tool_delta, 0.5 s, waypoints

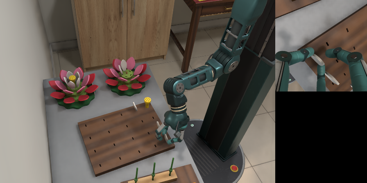R 146 990 652, -31 94 -14, -77 -17 61, 32, tips 0 -26 152, 17 10 150, -23 13 152. Base. Camera 1057, 2 74 68, 100 -3 0

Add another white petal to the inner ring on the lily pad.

R508504475500501500497t500502500i502501502m503498500 B500500500
